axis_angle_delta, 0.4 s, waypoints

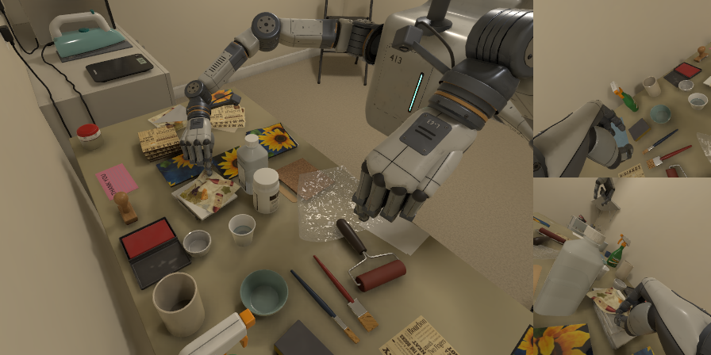R 585 -162 790, 18 47 -87, 50 72 49, 0, tips 13 39 125, 17 51 126, 6 43 69, -10 41 62, -21 40 56. L 534 278 1024, -1 -4 -100, -100 0 1, 14, tips 15 -26 124, 15 -67 126, 6 -44 74, -10 -40 66, -21 -39 60. Camera 810 427 1335, -41 -60 -68, -82 57 0

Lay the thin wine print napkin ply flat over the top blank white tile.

right position: 0.0 0.0 0.3; gripper: 0.2; thumb: 0.2 -0.8 0.0; index: -0.2 1.1 0.1; middle: 0.0 0.0 0.4; ring: 0.0 0.0 0.2; little: 0.0 -0.1 0.1
left position: 0.0 0.0 0.0; gripper: 1.5; thumb: 0.0 0.0 0.0; index: -0.1 -0.1 0.0; middle: 0.0 0.0 0.0; ring: 0.0 0.0 0.0; little: 0.0 0.0 0.0
